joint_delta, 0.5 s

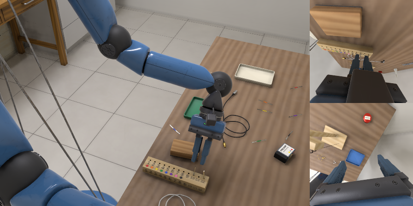R joints 21 22 87 0 -105 132, 552 -392 197, 8 -3 -100, 46 -88 6, 94. L joints -1 20 60 35 -87 77, 526 82 68, -9 -58 -81, 99 -16 0, 15. Torso joints 804. Camera 553 -555 815, -19 74 -65, 97 25 0

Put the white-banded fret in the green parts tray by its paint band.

L482510435500559482500
